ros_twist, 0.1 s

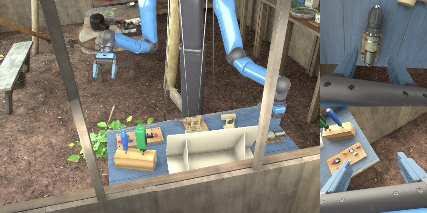R 482 -300 1128, 68 14 -72, 20 -98 0, 94. L 376 563 945, -10 -6 -99, -85 -52 11, 62. Base. Camera 1630 558 1854, -75 -35 -56, -39 92 -7

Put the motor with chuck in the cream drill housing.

right_twist: {linear: {x: 0.000, y: 0.000, z: 0.000}, angular: {x: 0.00, y: 0.00, z: 0.00}}
right_gripper: {position: 0.094}
left_twist: {linear: {x: -0.022, y: 0.018, z: -0.067}, angular: {x: 0.00, y: 0.00, z: 0.00}}
left_gripper: {position: 0.062}
cmd_vel: {linear: {x: 0.000, y: 0.000}, angular: {z: 0.00}}
